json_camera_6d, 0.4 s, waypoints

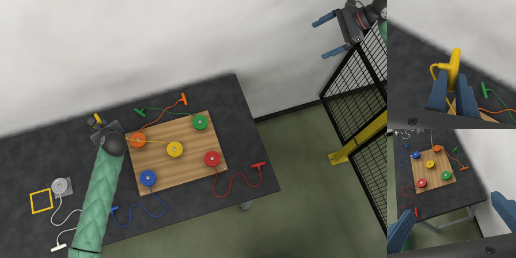R 424 -296 1185, -72 32 62, -16 -94 30, 110. L -352 -17 1367, -41 -33 85, 81 -55 18, 13. Camera 1541, -3 -35 -93
{"right": {"position": [0.424, -0.296, 1.185], "rotation": [-0.674, -0.117, -0.730, -0.158, -0.942, 0.297], "gripper": 0.110}, "left": {"position": [-0.352, -0.017, 1.367], "rotation": [-0.409, -0.766, -0.497, 0.815, -0.551, 0.179], "gripper": 0.013}}

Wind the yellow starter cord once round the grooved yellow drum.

{"right": {"position": [0.424, -0.297, 1.185], "rotation": [-0.674, -0.117, -0.730, -0.159, -0.941, 0.298], "gripper": 0.110}, "left": {"position": [-0.326, 0.079, 1.327], "rotation": [-0.452, -0.756, -0.473, 0.786, -0.589, 0.191], "gripper": 0.000}}
